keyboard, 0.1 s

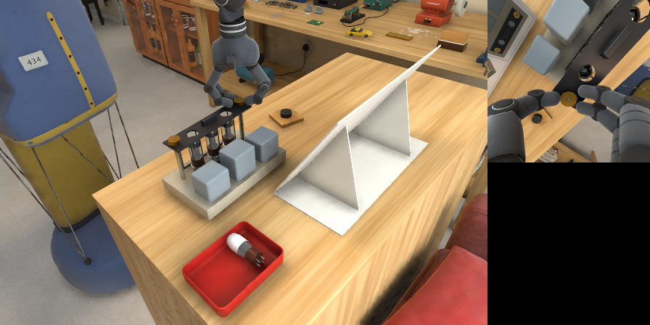R -43 443 776, 0 100 0, -99 0 16, 26, tips 0 -25 159, 15 24 160, -15 24 160. Camera 593, -5 63 77, 100 7 0

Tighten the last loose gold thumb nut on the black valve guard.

> q12 x1
